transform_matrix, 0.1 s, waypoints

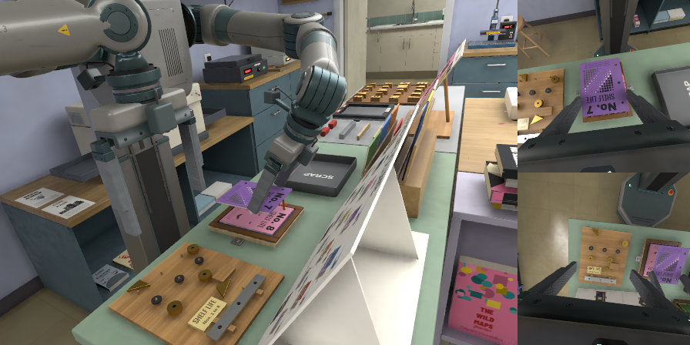R 504 -370 186, 0 0 -100, 0 100 0, 128. L 531 -133 83, -50 -2 -87, -4 100 0, 107. Camera 891 -651 431, -53 73 -42, 83 54 -11
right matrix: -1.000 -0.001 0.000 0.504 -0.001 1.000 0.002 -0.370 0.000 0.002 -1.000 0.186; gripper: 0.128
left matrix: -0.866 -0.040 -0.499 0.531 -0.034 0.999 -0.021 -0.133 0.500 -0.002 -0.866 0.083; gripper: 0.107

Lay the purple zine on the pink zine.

right matrix: -1.000 0.001 -0.001 0.503 0.001 1.000 0.000 -0.370 0.001 0.000 -1.000 0.186
left matrix: -0.871 -0.045 -0.490 0.531 -0.041 0.999 -0.018 -0.133 0.490 0.004 -0.872 0.051; gripper: 0.097
